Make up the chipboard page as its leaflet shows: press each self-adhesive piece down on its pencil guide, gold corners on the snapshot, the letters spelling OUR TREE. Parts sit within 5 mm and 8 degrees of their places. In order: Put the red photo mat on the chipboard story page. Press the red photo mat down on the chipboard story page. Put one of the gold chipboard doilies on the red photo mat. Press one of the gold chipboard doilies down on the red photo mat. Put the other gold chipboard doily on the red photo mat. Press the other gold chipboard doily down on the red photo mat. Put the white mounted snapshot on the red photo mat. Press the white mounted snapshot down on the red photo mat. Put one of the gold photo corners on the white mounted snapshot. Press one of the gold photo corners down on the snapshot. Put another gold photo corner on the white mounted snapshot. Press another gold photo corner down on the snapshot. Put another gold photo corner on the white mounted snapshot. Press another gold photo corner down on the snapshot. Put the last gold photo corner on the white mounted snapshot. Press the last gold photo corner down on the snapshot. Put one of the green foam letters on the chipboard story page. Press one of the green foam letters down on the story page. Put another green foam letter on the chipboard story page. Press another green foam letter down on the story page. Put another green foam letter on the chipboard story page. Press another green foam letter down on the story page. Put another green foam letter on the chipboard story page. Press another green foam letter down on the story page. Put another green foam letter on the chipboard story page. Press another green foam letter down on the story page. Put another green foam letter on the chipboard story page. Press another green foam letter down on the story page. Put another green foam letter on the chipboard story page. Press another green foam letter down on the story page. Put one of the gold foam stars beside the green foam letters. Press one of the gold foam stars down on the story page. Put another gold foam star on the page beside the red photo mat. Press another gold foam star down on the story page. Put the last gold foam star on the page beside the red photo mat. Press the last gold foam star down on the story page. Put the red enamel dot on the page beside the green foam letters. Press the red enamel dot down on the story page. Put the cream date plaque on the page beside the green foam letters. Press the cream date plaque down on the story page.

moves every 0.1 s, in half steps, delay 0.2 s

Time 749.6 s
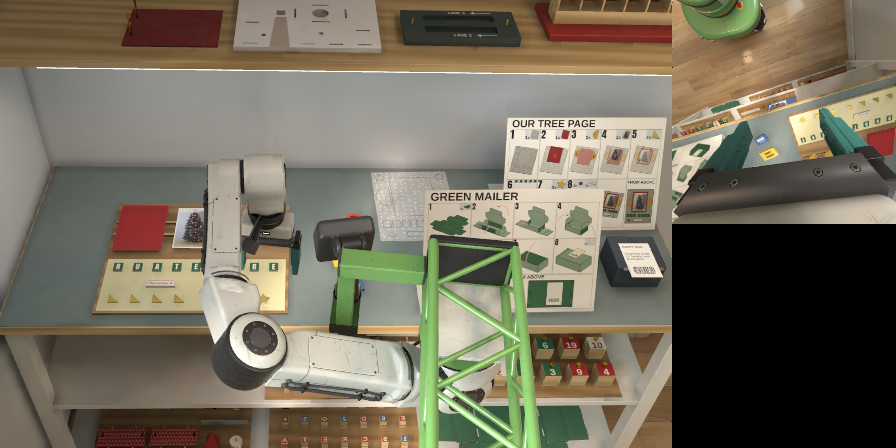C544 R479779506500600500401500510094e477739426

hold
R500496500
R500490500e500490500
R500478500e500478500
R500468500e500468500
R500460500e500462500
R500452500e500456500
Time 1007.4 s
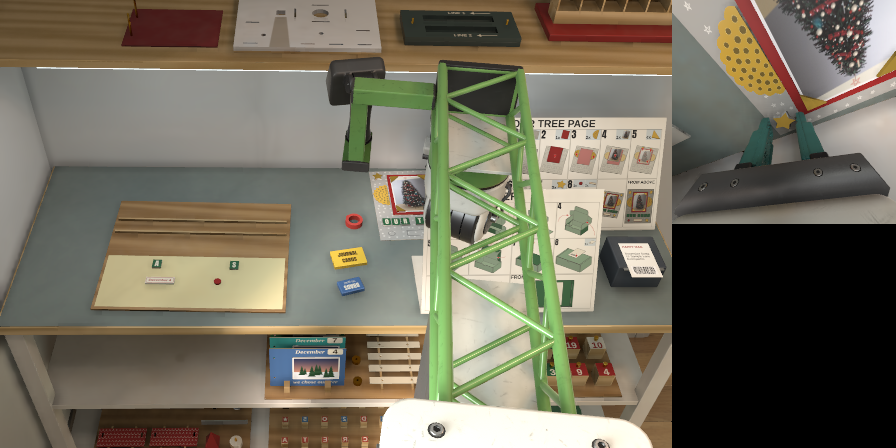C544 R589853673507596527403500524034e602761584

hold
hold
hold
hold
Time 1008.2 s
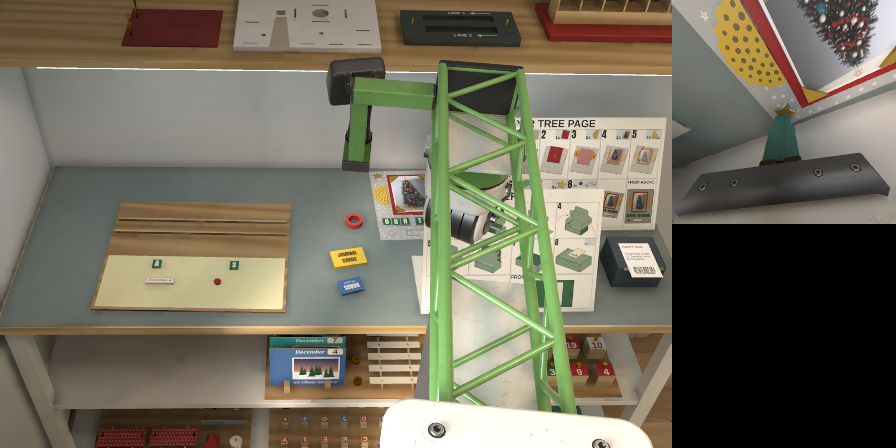C544 R589853673507596529403500524000e603761584

R500510497
hold
R500510497
hold
hold
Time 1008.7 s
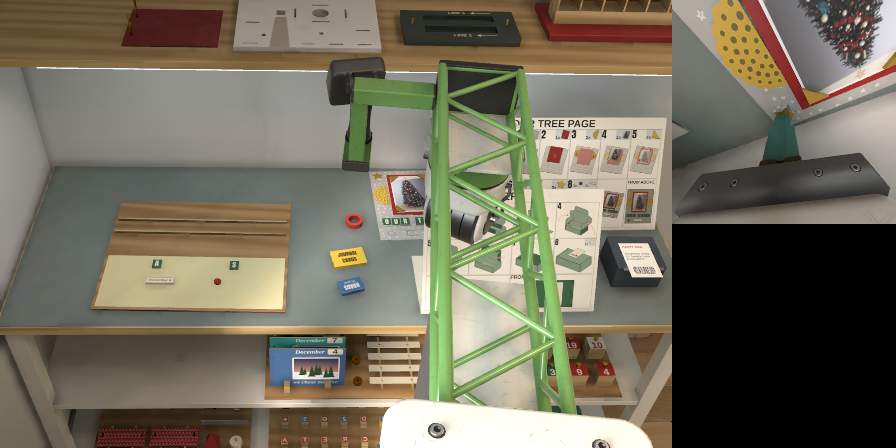C544 R589853673508595529403500524000e603761584

R500482494498502501500
R500458484498508501531
R495456451498526501500
R490478411494544502500
R480492383493560504500e553464482
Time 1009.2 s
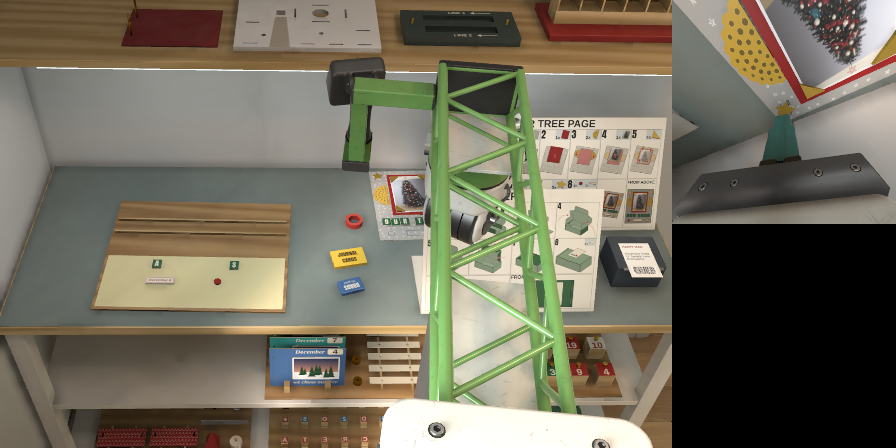C544 R589847669509596528405500532000e609755583

R465496372491570505500e540480482
R443498375491576505500e521492487
R426498382492576506500e502498499
R411500389492574506500
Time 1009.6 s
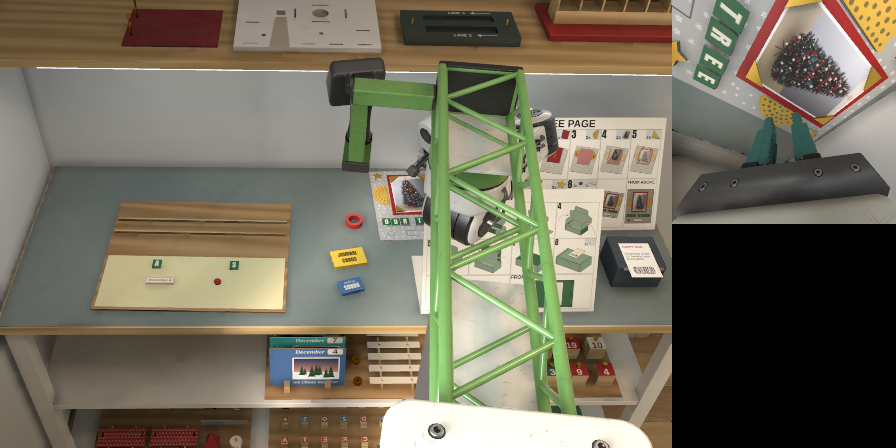C544 R582846644517597517431499572031e618749579

R400500398494570508500
R391500409495568507500
R385498417496566508500
R383498424498562507500
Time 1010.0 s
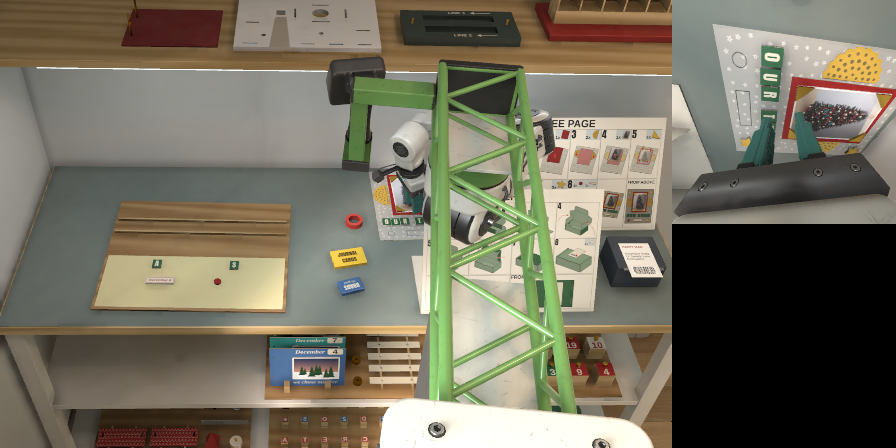C544 R561846623517598505475500597031e614751582

R381498428498560507500
R378500433501558507500
R376498437501556507500
R374498439501554507500
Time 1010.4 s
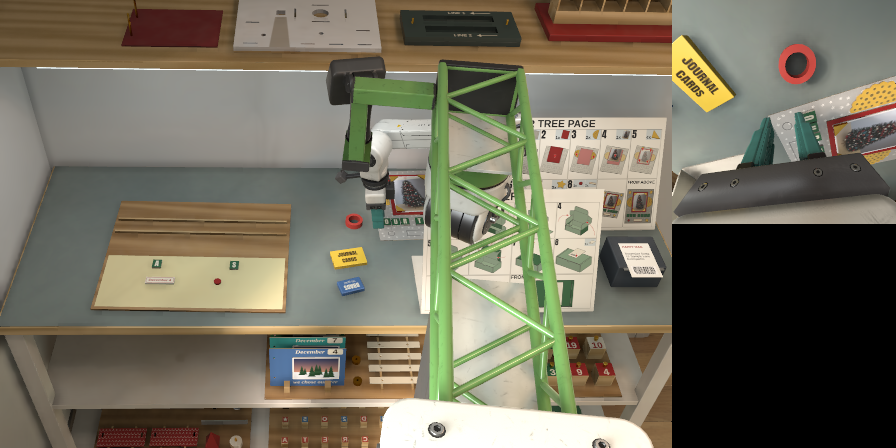C544 R536846608512599498519500598031e602757586

R376498440502552506500e418540512
R375500443504552505500
R375500443504550505500
R374498444504548505500
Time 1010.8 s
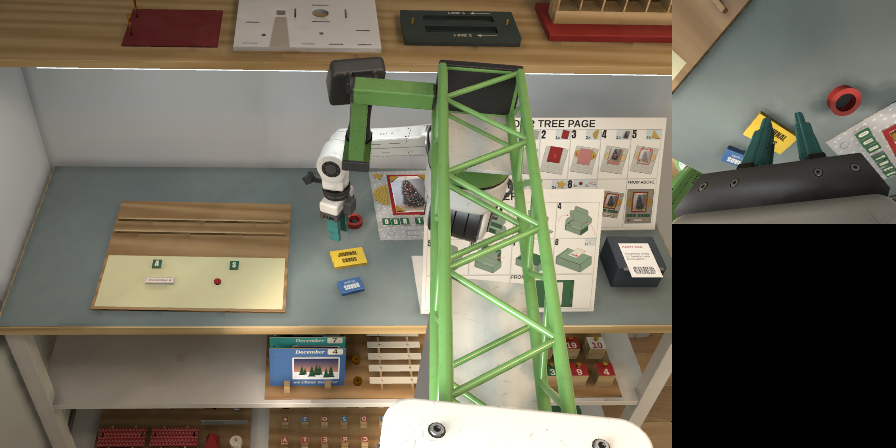C544 R510846596507600496554500584031e584765589

R375498443504548505500
R377500445504548505500
R378500443505546506500
R377500442505540503500
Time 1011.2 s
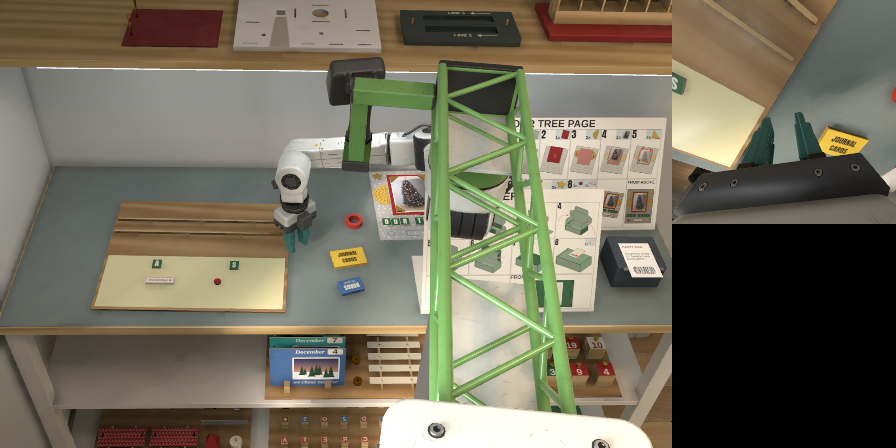C544 R483846584503600497579500561031e562770589

R379500441504534502500
R380500439504522502500
R384500441503510503500
R405504450
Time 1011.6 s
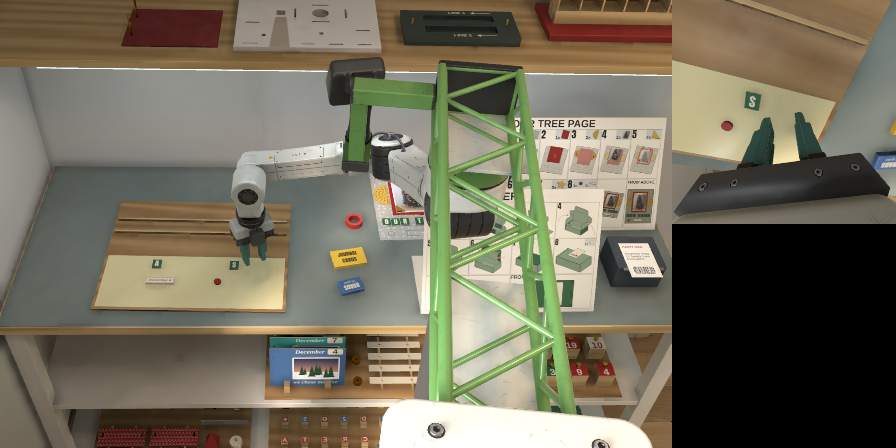C544 R458846572501600500592499540031e537771583

R432510463
R463510481
R486504493500500500500
hold
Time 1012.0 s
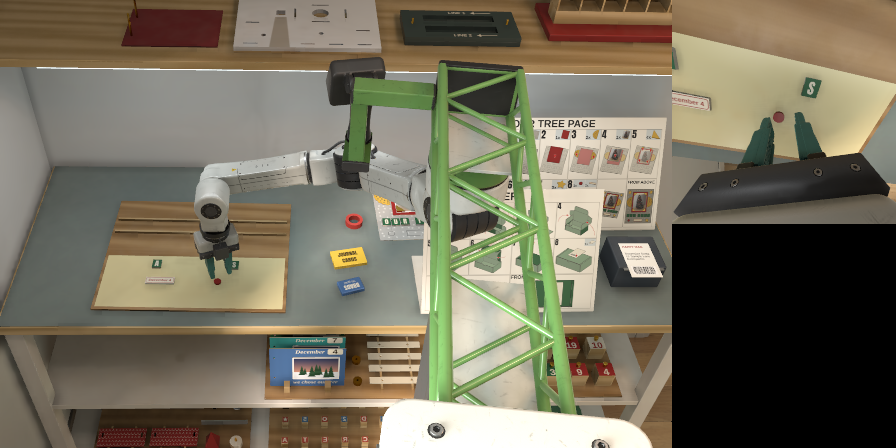C544 R442848564500600500592500539031e522771575

hold
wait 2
R501498502
hold
hold
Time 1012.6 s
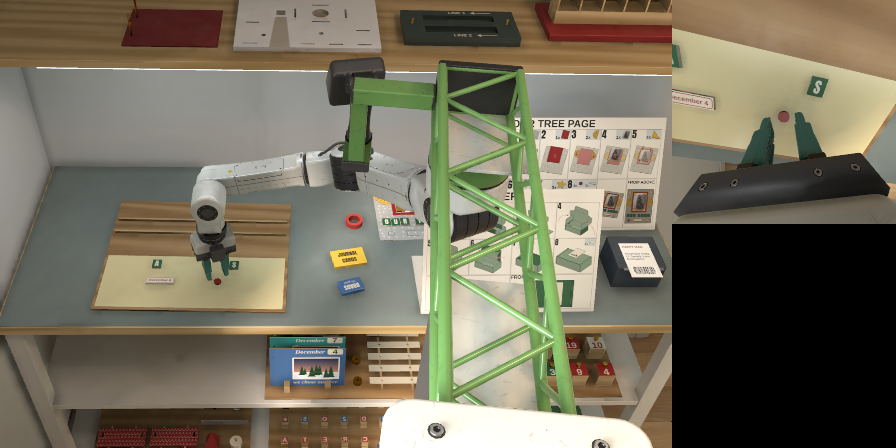C544 R442848564500600500592500539031e522771575

hold
R500516497
R499530496
R500534494
R502526499
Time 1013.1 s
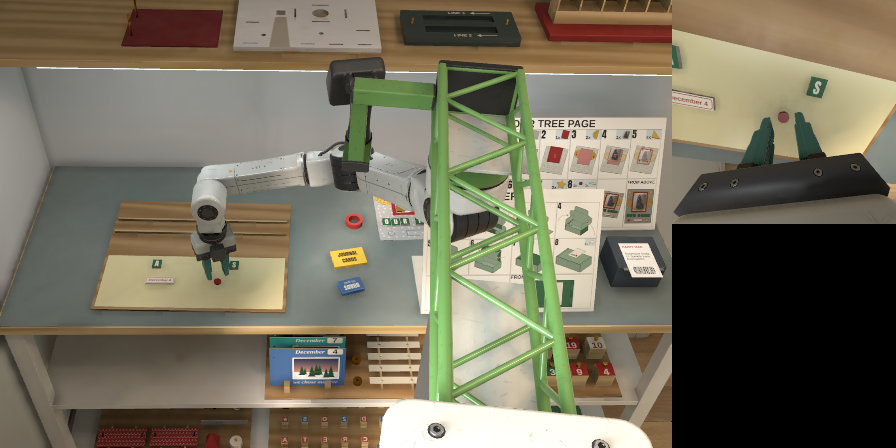C544 R442850564500600500592500539031e521772574

R500514500
hold
hold
R502498499500500500480
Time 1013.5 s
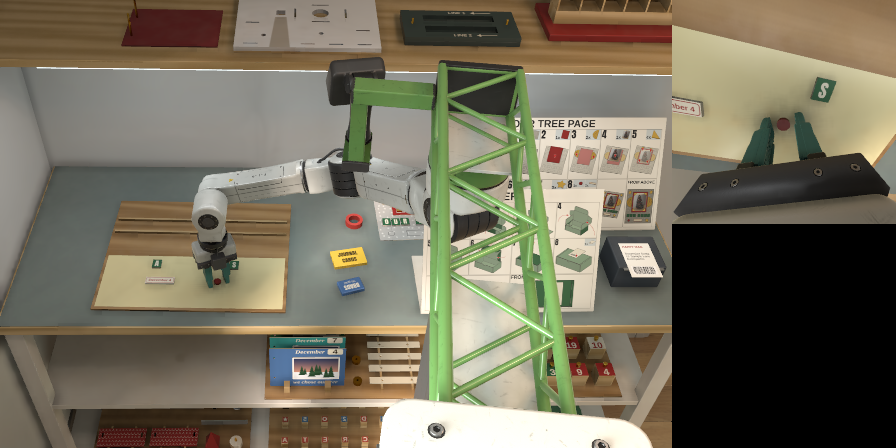C544 R442854564500600500592500539031e521774573

hold
R500500500
hold
hold
hold
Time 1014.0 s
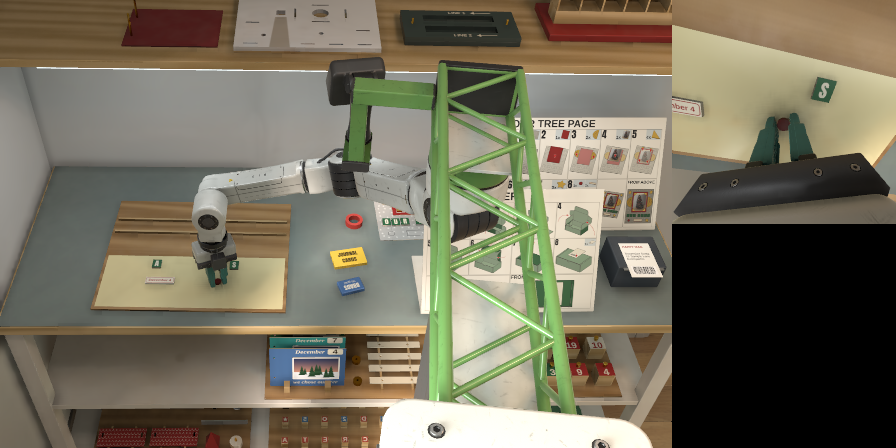C544 R442854564500600500592500539017e521774573

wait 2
R500482500
R500464494
R501446467e506488510
R507446434500498500500
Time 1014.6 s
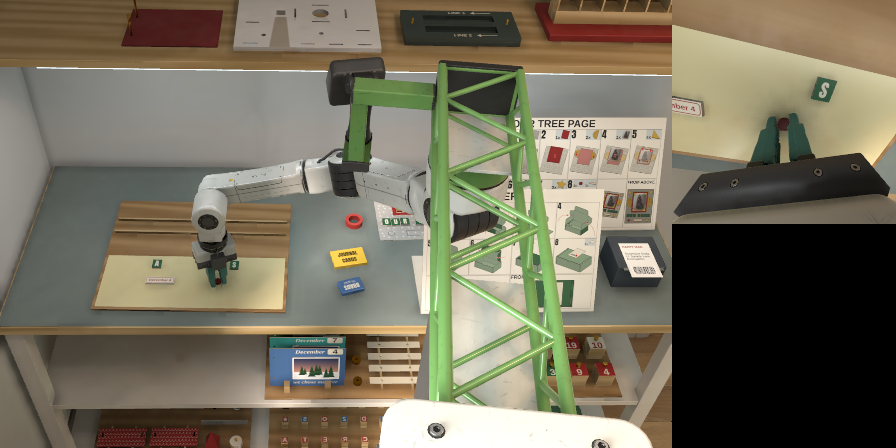C544 R442852564500600500592500539017e521772574

R521454404
R533468385
R545480377
R552488379
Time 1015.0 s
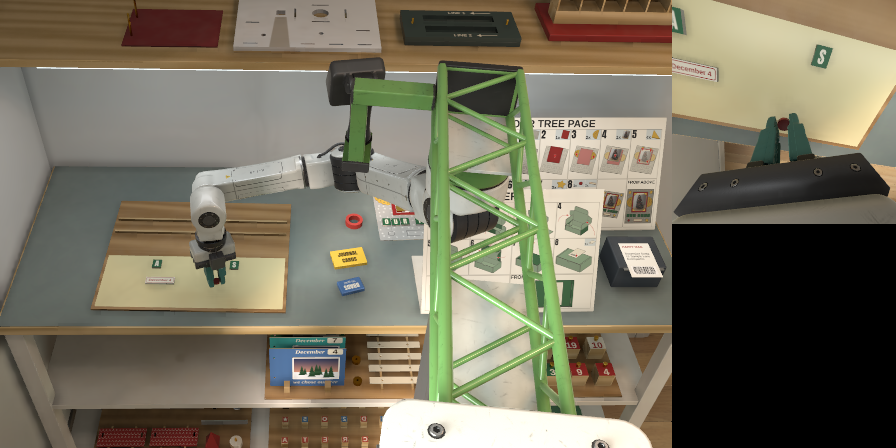C544 R444842548500600500592500539017e522772575

R561494383
R565500385
R567502385500498500500
R569504386
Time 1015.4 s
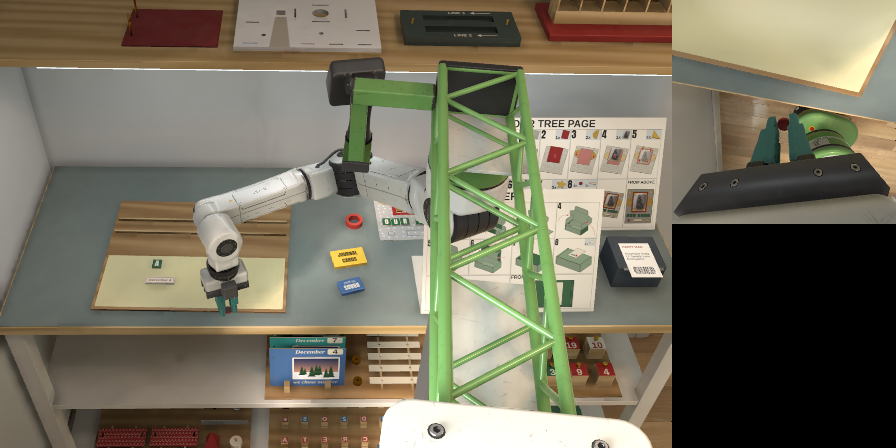C544 R456840523500600500592500539017e521776573

R571506392
R568508400e488538461
R553508421
R539506444
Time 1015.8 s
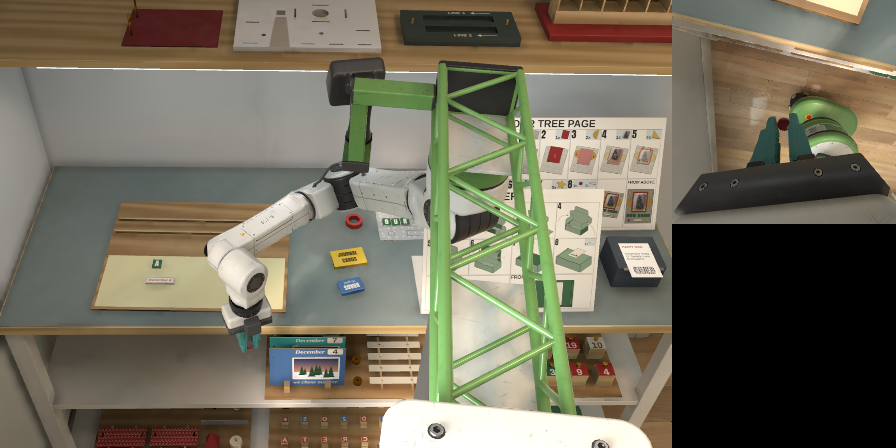C544 R470841500499600500592500540017e518782566

R521502472
hold
R500500500
hold
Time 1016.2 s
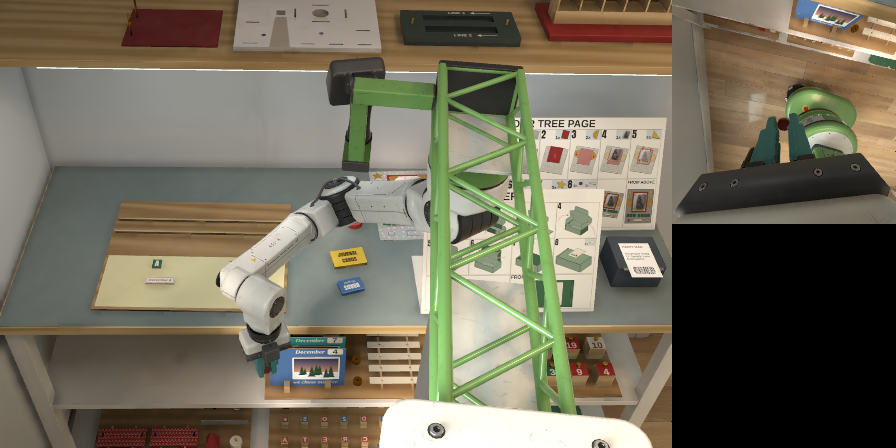C544 R477842490499600500592500540017e517785562

hold
hold
hold
R497500500
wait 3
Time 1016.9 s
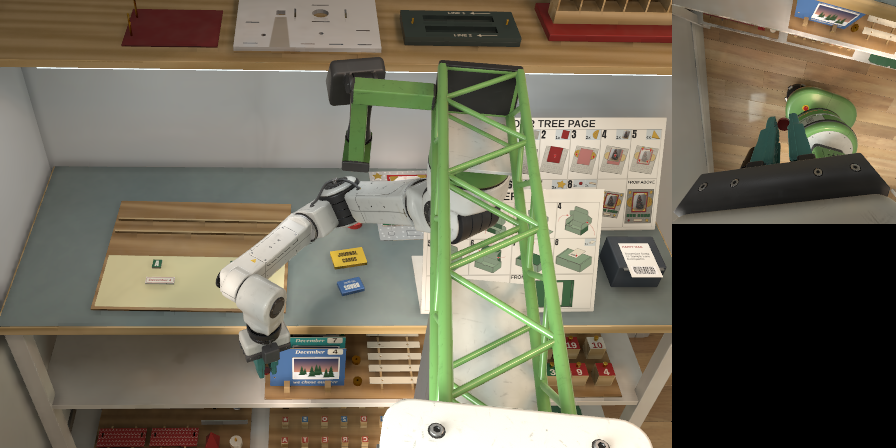C544 R476842490500600500592500540017e517785562

B499503500
B497511500
B494521500
B491527500
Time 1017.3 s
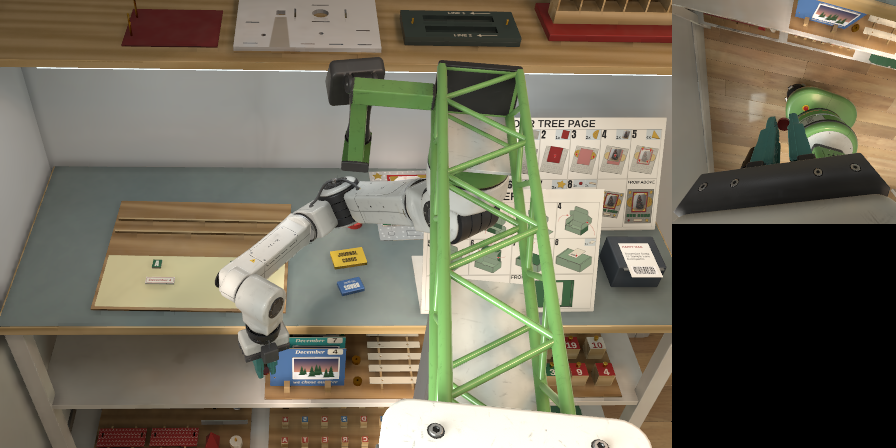C544 R475842489499600500592500540017e515785562

B491528500
B493523500
B496513500
hold
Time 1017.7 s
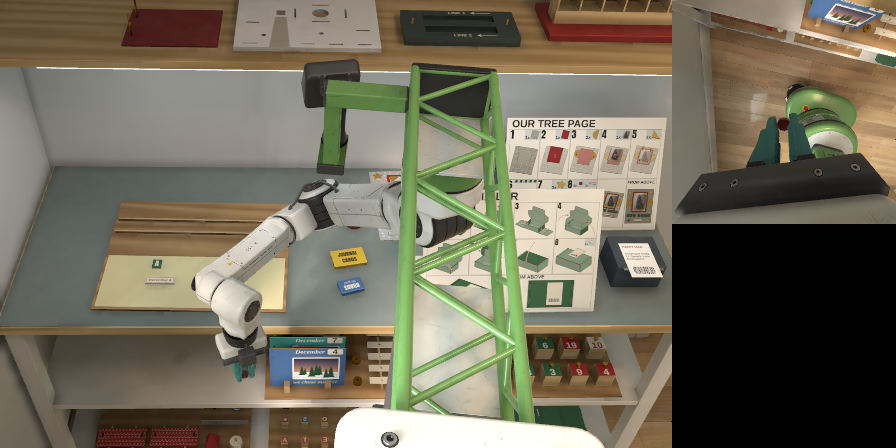C544 R462842487500600500592500540017e503785559

hold
hold
hold
hold
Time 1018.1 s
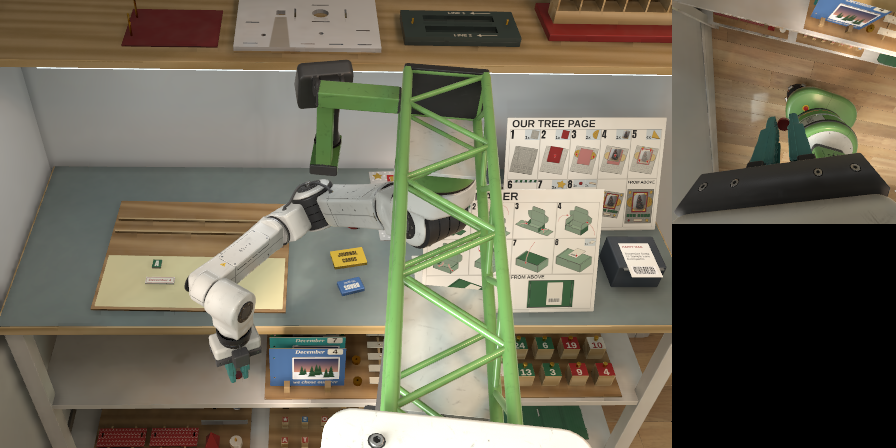C544 R462842487500600500592500540017e502785559

R515502527
R532506557
R550508589
R558508608500498500500
R563504620
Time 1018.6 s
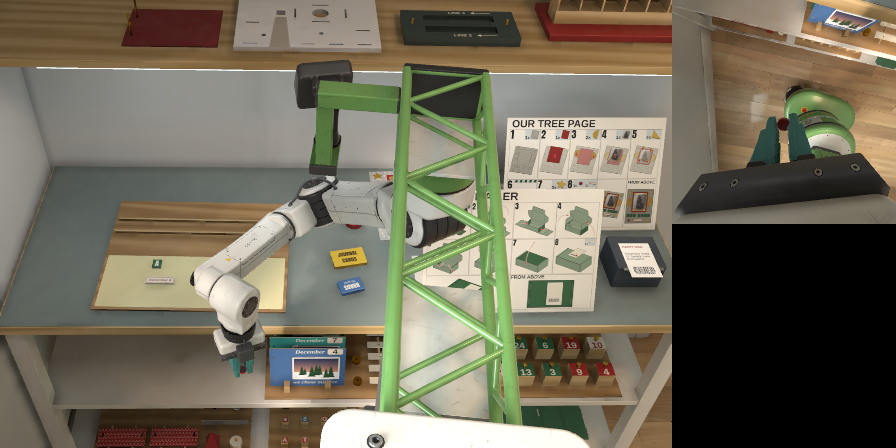C544 R466843495499600500592501540017e512784567

R564500622
R563498620502498499500
R563496620
R564492619
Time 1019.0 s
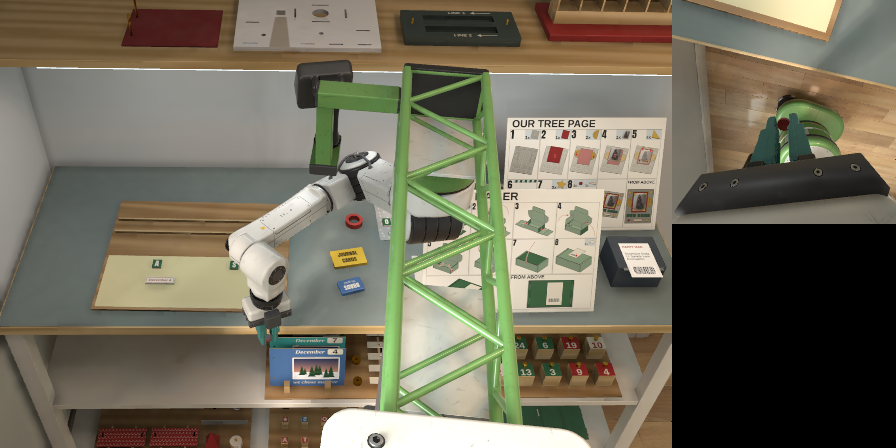C544 R479844519499600500591501541017e538775582

R565492620499498498500
R569492618
R570492616
R573494614
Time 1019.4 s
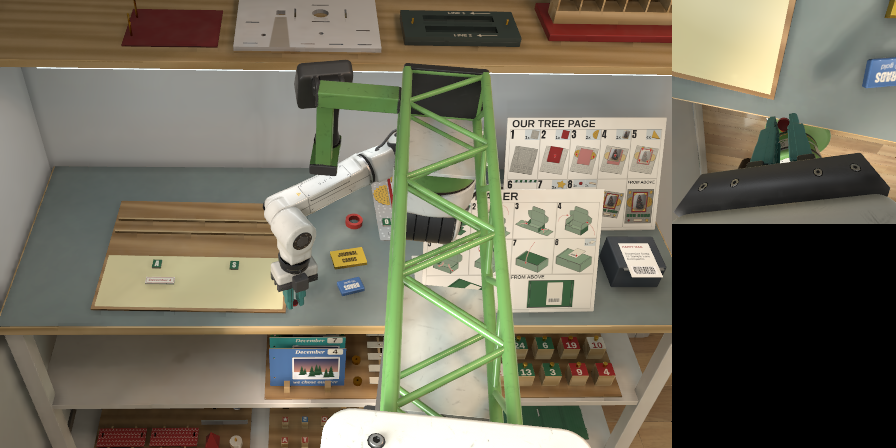C544 R493843544500600500591500543017e564762588

R575496612
R579498611500498500500
R584500607
R587502605
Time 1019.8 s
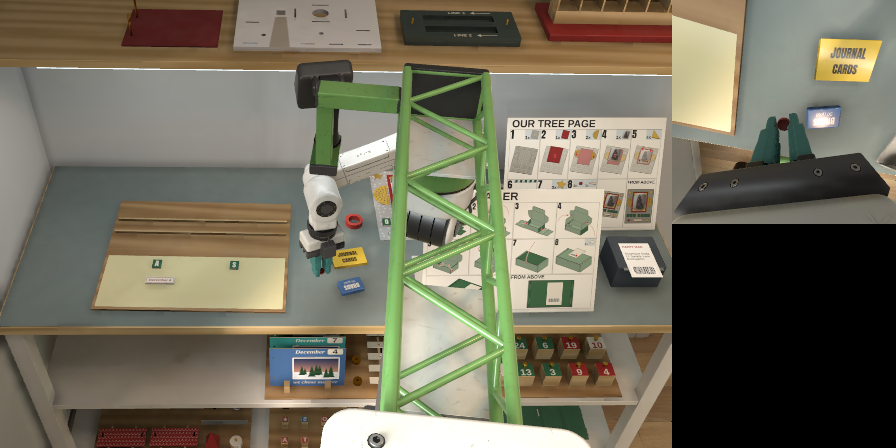C544 R509842568500600500590500543017e587751585

R590504602503498500500
R593510597
R597514593
R599516589500500500500
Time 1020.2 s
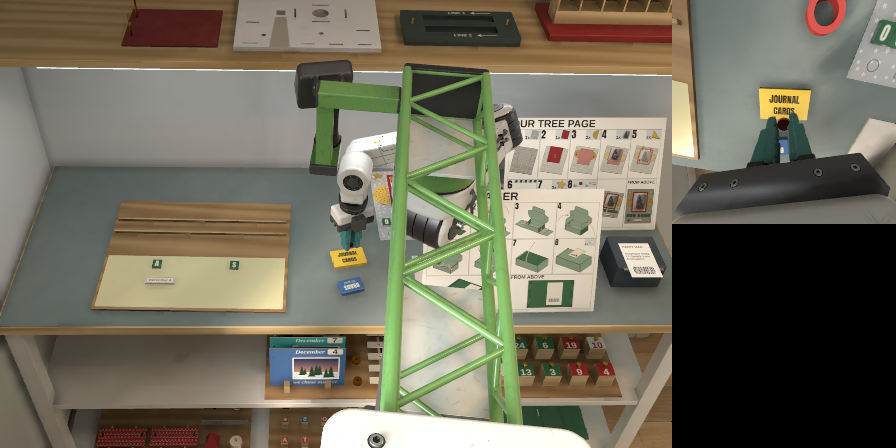C544 R528842590500600500590500544017e602745578

R596518582
R572524560
R545528538
R520520517
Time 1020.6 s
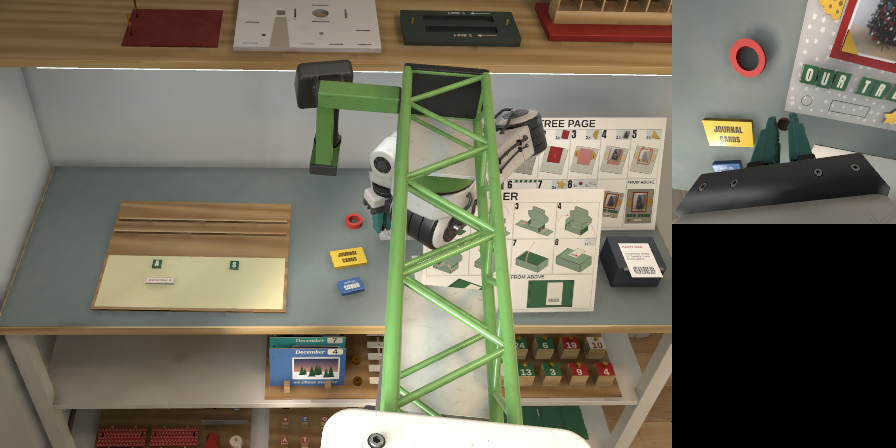C544 R549846608500600500590500544017e610746572

hold
hold
hold
hold
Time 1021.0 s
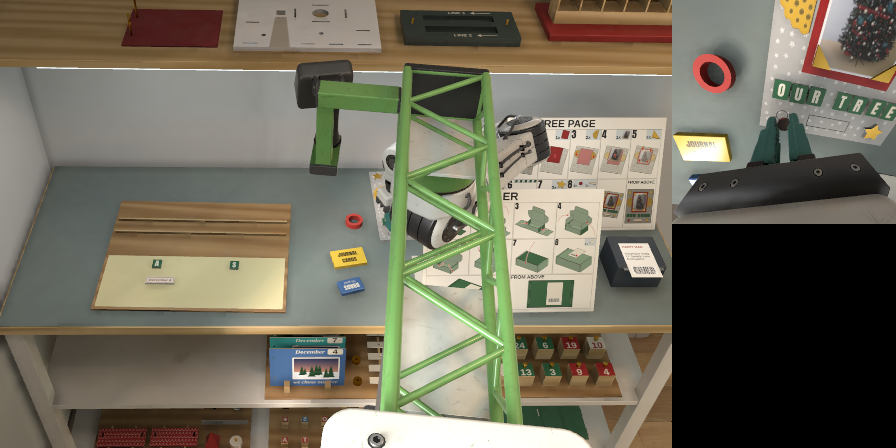C544 R552849611500600500590500544017e610748571

R497512500
R494526500500498500500
R494530500
R497522500500500500510
R500510500500500500506
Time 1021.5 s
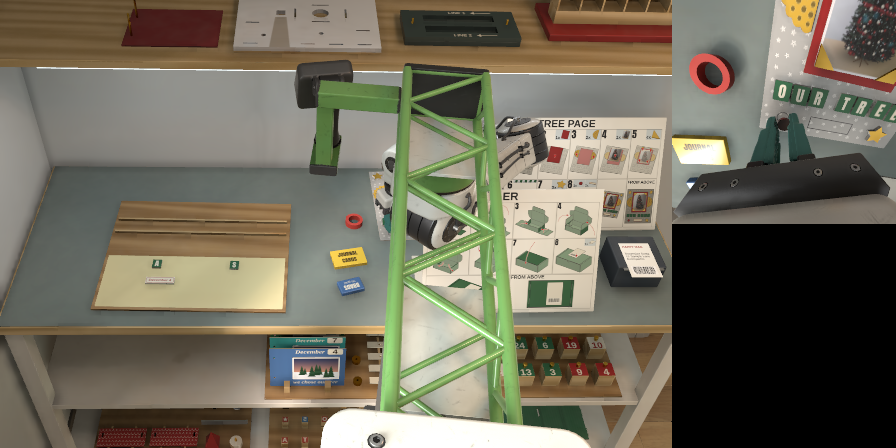C544 R552853611500600500589500545017e609750572

hold
R499500498
hold
hold
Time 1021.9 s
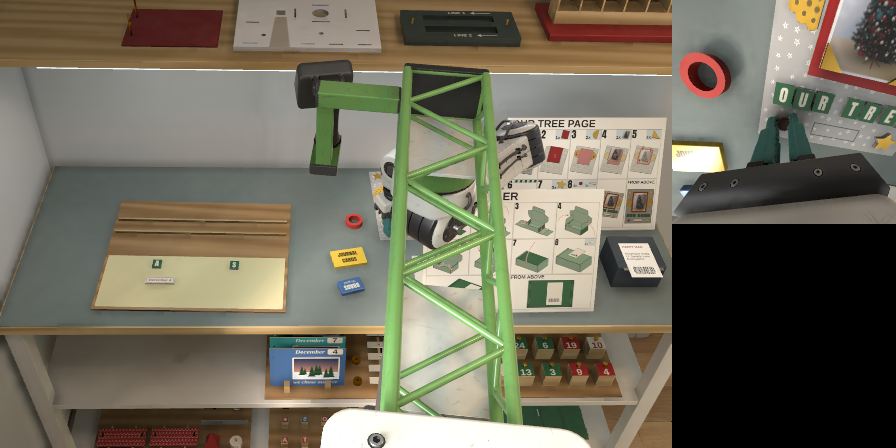C544 R552855611500600500589500545023e609751572

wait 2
R500492500
R500486500500500500477
hold
R500496500
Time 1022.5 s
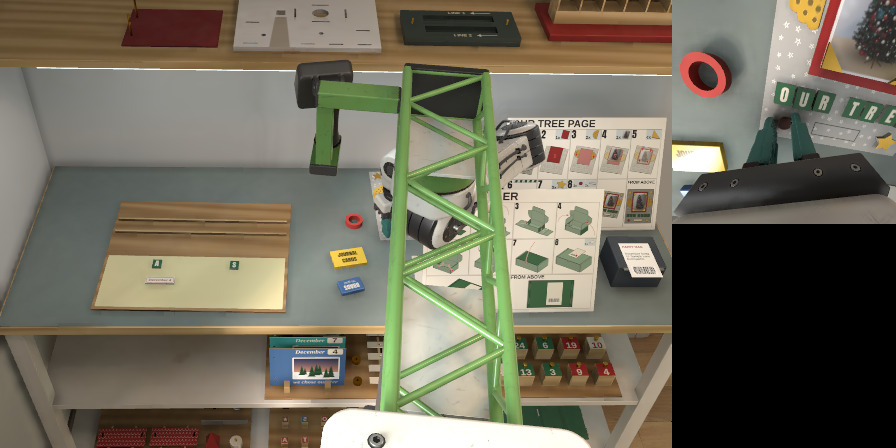C544 R552854611500600500589500545023e609751572

hold
hold
hold
hold
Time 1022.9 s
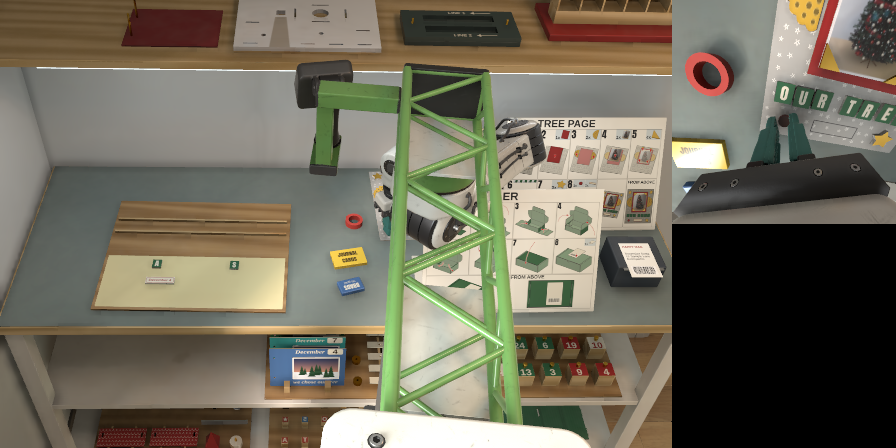C544 R552853611500600500589500545008e609750572

hold
R500500500
R500506500
R500514500
hold
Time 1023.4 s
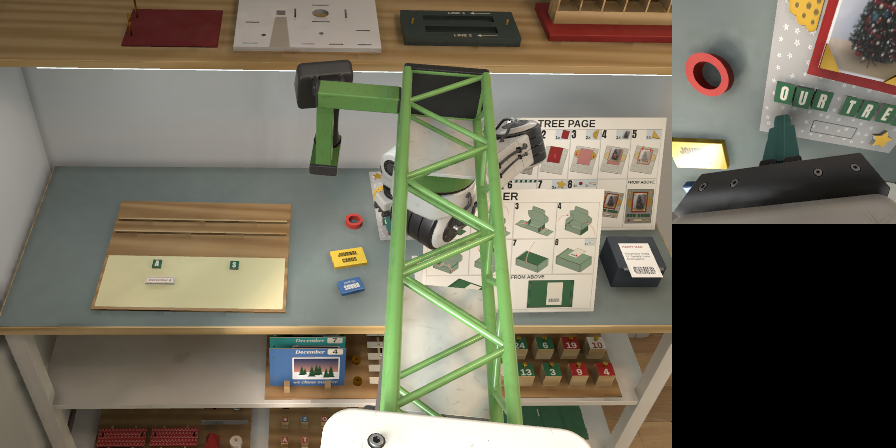C544 R552854611500600500589500545000e609751572

hold
hold
R497480497
R491454489500498500534
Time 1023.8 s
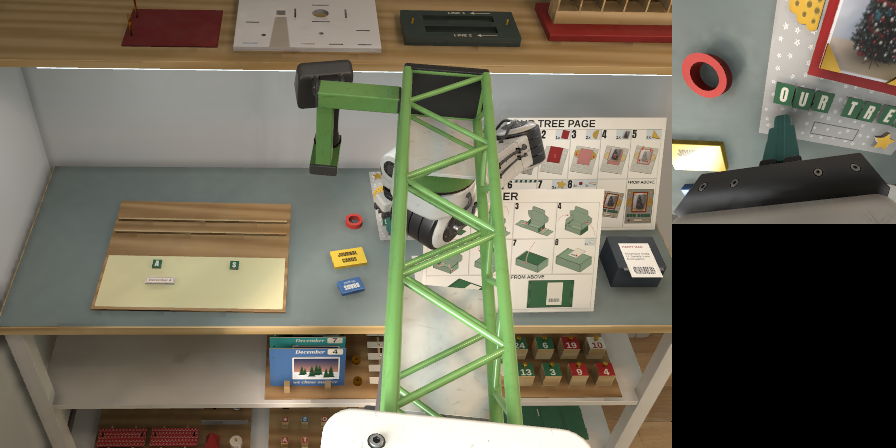C544 R552855611500600500589500545000e609751572

R465450459500494500500
R438470424500490500500
R417488402500486500500
R410494398500484500500
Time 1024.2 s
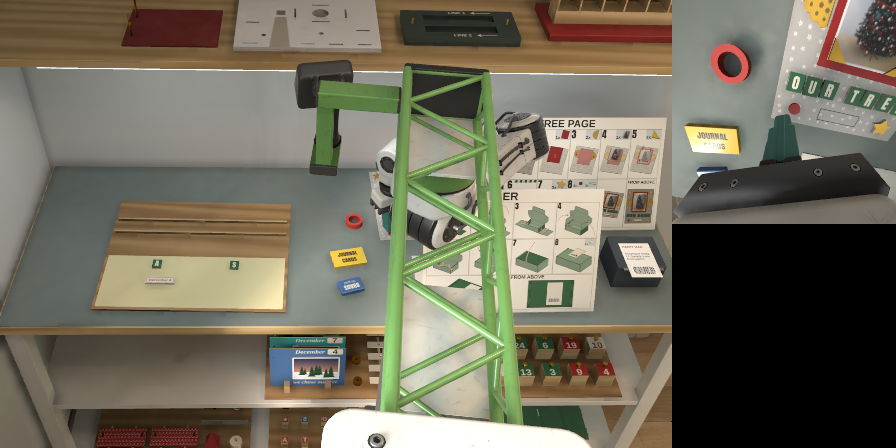C544 R545847603500600500588500548001e608745573

R403498399500484500500
R399500402500482500500
R394500406500482500500
R391498412499480498500
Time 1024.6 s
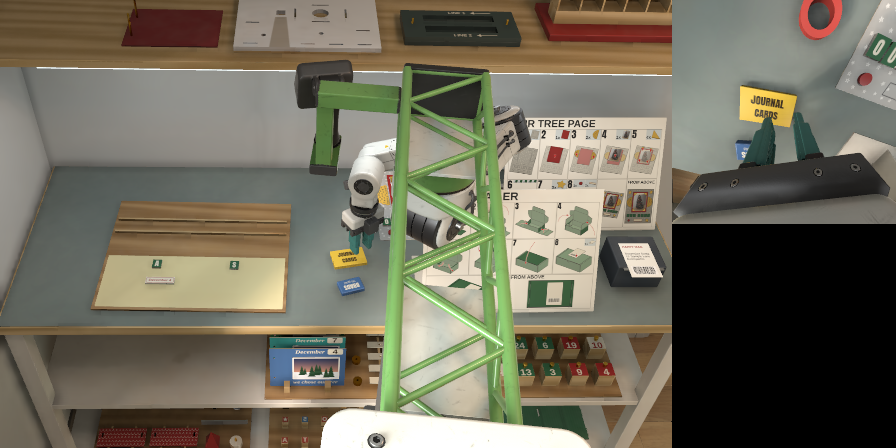C544 R524846582500600501581500559034e597748581

R386498418499480498500
R382500427500478500500
R377500436498478501500
R373500443498476501500
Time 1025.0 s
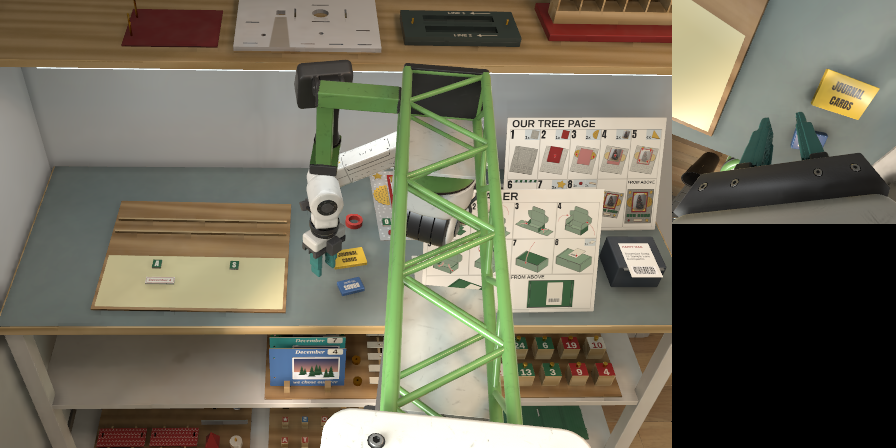C544 R500846565500600501572499570034e572755588

R369500454500476500500
R365500462500474500500
R363498472500474500500
R362498483501472502500
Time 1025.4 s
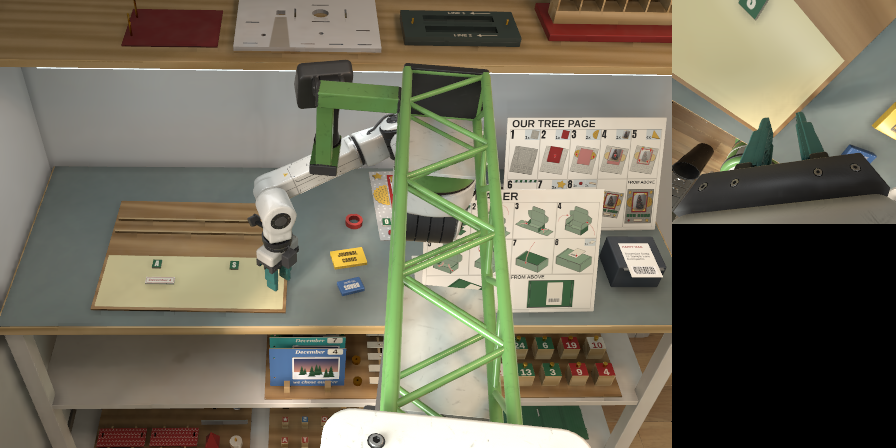C544 R473846555501600500558500581034e542760589

R363498496500470503500
R360500506498468501500
R361500519500466500500
R365500526501464502500
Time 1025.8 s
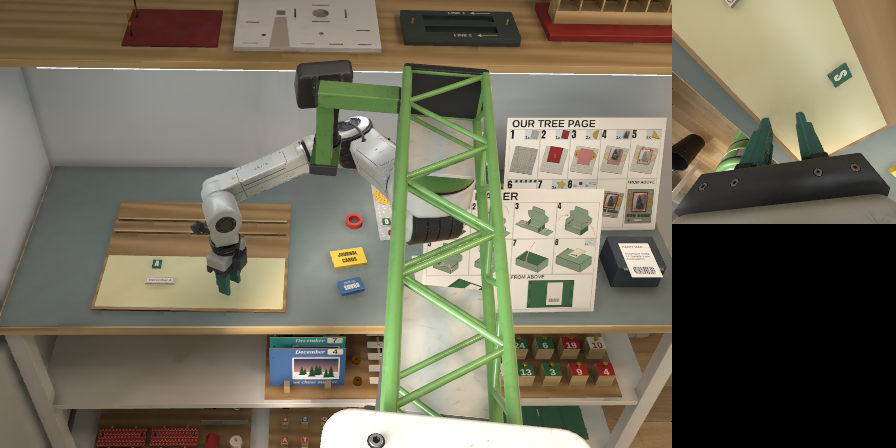C544 R444846554501600500539500592034e516761581

R377500531500464503500
R388500535500464503500
R405502536501468502500
R428508532503472503500
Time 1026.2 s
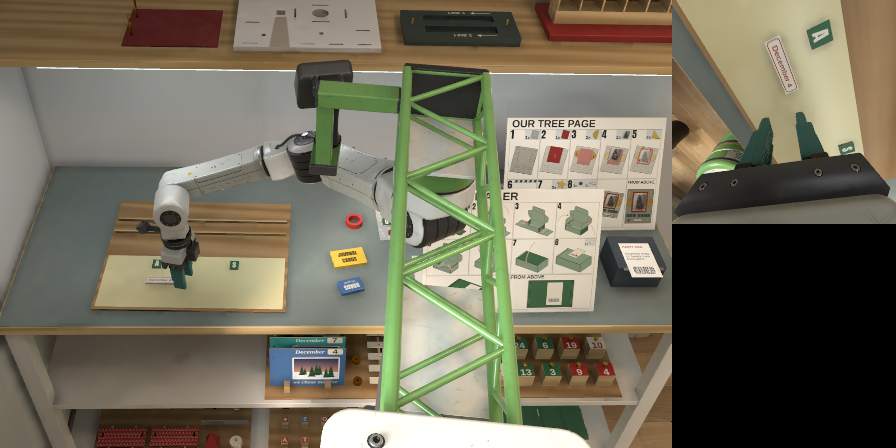C544 R417846559501600499514501599034e494761568

R454508523503480503500
R480504514
hold
hold
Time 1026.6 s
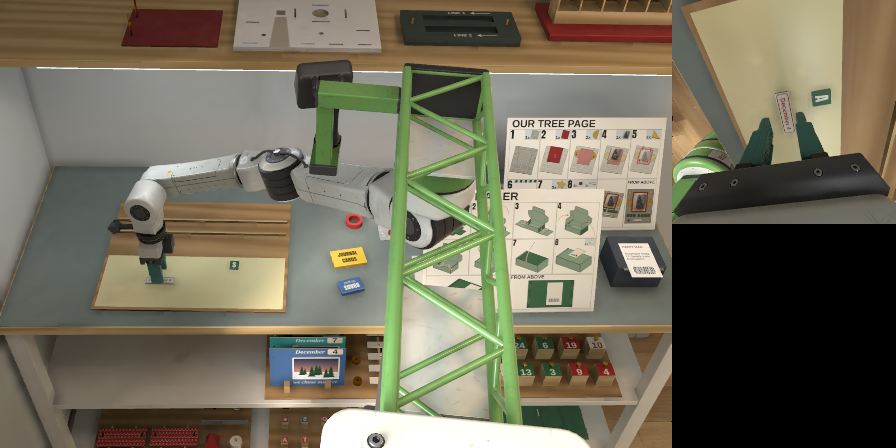C544 R407848563500600500500500600034e484762557

R501500504500500500500
hold
hold
R500514500
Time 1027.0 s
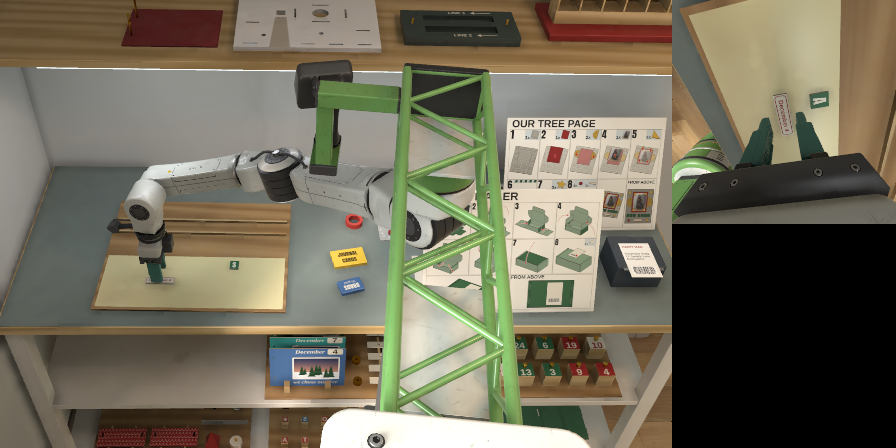C544 R407848564500600500500500600034e484762557

R501528502
R502532499
R500524500
hold
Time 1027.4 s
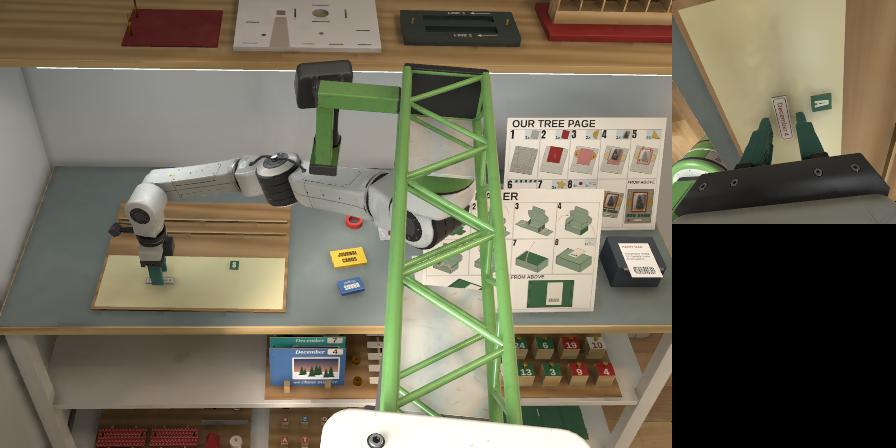C544 R407852564500600500500500600034e483765555

R500504500
hold
R500500500500500500480
hold
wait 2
